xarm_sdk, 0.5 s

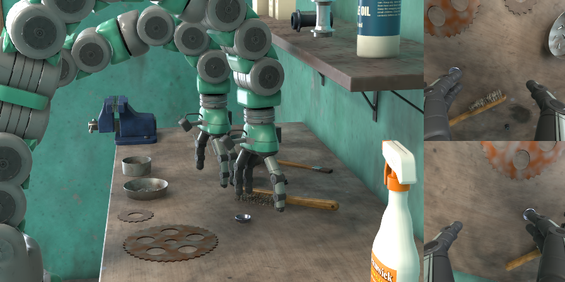R 455 -521 968, -2 -2 -100, 45 89 -3, 112, tips 0 -65 145, 12 64 146, -12 64 146. L 543 -349 967, 1 3 -100, 45 89 3, 112, tips 0 65 146, 12 -64 146, -12 -64 146. Camera -682 -1196 1423, 80 55 -25, 57 -82 -2
right.set_servo_cartesian([454.5, -521.3, 967.9, -178.3, -0.2, 153.0])
right.set_gripper_position(756)
right.move_thumb(0.0, -65.3, 145.2)
right.move_index(11.5, 63.9, 146.3)
right.move_middle(-11.5, 64.0, 146.4)
left.set_servo_cartesian([542.9, -349.1, 967.4, 178.1, -0.2, 153.1])
left.set_gripper_position(757)
left.move_thumb(0.0, 65.4, 145.5)
left.move_index(11.5, -64.2, 146.4)
left.move_middle(-11.5, -63.9, 146.2)

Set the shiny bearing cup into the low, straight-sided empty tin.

right.set_servo_cartesian([466.4, -524.6, 919.7, -178.1, 0.1, 153.0])
right.set_gripper_position(758)
right.move_thumb(0.0, -65.2, 145.2)
right.move_index(11.5, 63.6, 146.3)
left.set_servo_cartesian([548.5, -364.3, 919.5, 178.2, -0.2, 153.2])
left.set_gripper_position(759)
left.move_thumb(0.0, 65.3, 145.6)
left.move_index(11.5, -64.1, 146.3)
left.move_middle(-11.5, -63.8, 146.2)
